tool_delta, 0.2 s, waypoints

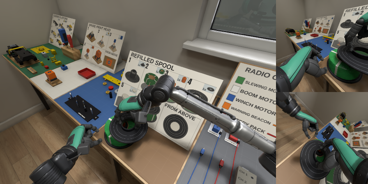R -31 414 318, -1 100 0, -90 -1 44, 51, tips 15 14 124, 24 80 125, 6 80 125, -10 42 56, -22 42 51. L -158 476 305, 46 75 48, 43 28 -86, 15, tips 15 -25 124, 15 -67 126, 6 -44 74, -9 -41 66, -21 -39 60. Base. Camera 520, 1 63 77, 100 -1 0

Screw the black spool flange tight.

R494536502499499500486t502522496i499489499m500488498r500499501l500500500 L500504506502499498493t500499500i500502500m500500501r499500500l500499500 B500500500
